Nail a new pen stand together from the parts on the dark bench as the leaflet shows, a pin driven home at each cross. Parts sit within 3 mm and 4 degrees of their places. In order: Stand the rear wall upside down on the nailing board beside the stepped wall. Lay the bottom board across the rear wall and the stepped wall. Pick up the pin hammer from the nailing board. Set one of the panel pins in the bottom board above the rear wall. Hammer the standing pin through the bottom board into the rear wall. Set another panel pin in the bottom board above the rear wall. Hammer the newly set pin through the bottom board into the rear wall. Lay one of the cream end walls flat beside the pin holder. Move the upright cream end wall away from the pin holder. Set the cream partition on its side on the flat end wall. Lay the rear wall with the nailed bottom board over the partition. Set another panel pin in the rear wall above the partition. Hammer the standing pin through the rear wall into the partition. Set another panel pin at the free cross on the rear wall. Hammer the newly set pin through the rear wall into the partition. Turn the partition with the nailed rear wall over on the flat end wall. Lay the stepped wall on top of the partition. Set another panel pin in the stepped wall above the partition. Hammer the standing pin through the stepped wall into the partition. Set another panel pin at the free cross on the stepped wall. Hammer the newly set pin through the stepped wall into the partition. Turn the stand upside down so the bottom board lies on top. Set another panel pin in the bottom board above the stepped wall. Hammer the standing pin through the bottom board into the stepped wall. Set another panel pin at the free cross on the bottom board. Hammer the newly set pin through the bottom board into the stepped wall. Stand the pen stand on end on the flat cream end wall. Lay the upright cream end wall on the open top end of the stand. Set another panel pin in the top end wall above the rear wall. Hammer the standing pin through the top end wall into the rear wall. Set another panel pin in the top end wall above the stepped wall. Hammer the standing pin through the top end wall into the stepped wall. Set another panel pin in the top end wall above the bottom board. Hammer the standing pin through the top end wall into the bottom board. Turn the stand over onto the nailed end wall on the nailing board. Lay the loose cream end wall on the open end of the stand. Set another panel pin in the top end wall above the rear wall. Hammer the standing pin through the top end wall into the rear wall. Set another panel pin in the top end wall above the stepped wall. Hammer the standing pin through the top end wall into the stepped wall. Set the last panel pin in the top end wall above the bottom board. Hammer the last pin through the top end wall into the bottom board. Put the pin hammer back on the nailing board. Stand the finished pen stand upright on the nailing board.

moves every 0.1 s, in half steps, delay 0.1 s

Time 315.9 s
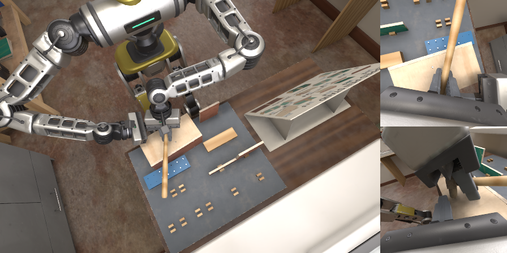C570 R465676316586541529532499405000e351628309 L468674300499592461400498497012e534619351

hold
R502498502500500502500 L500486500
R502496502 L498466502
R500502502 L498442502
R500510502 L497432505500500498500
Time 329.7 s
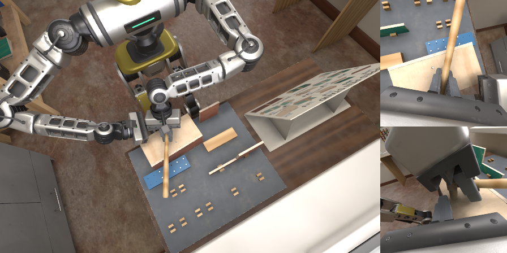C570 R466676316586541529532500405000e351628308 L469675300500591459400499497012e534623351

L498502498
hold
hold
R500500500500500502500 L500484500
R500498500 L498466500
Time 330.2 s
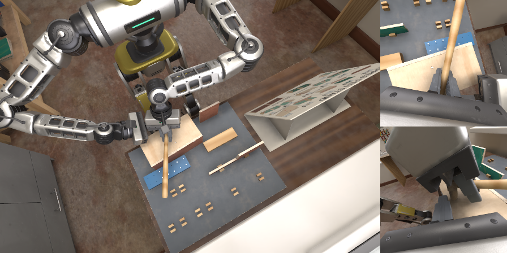C570 R466676316586541529532500405000e351628309 L469675299500591459400499497012e534623351

R500504500 L498444502
R500508500 L498436502
R500510498500502502500 L498444502
L500460500
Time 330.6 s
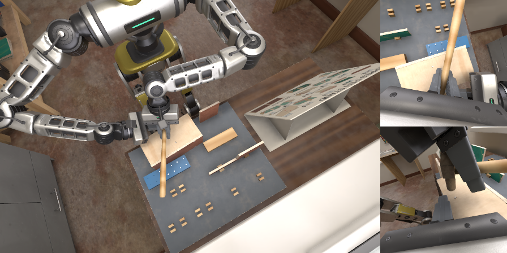C570 R466676316586542529532500405000e351628308 L468665300500591459400498497012e535618351

L500480500
L502510500
L507604496
L513666495
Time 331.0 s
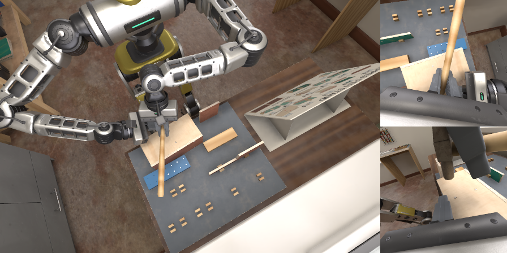C570 R466676316586542529532500405000e351628308 L468661300500591459400499497012e535616350

L504542499
R500502498500500500500 L500502498498500500500
R500502498
L498502498
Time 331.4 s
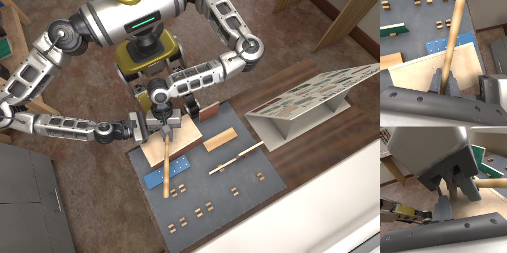C570 R466676316586541529532500405000e351628309 L469675299500591459400498497012e535624352

hold
hold
R500500500 L498484500
R500498498500500502500 L496466501
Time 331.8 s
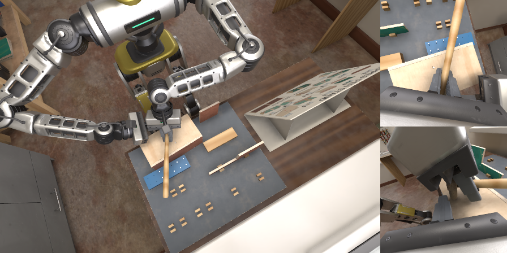C570 R466676316586541529532500405000e351628309 L469675299499591459400498497012e535624352

R498502498 L496444501
R500508498 L495436503
R500510500 L496444501
L498460500
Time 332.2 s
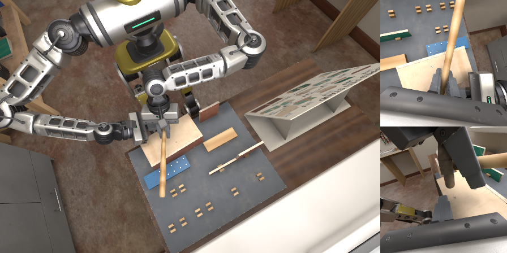C570 R466676316586542529532500405000e351628308 L468663300499591459400498497012e535619351

L500480500
L500510498
L507604496
L513668495
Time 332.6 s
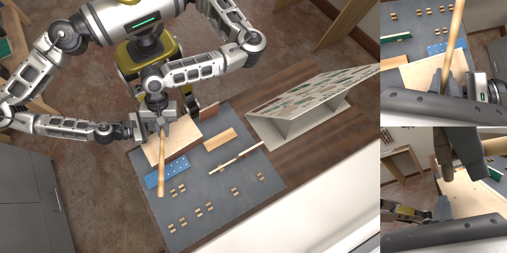C570 R466676316586541529532500405000e351628309 L468663300499591458400498497012e534617351

L506542501
R500500498500500500500 L500500498498500500500
R500502498
L498502498
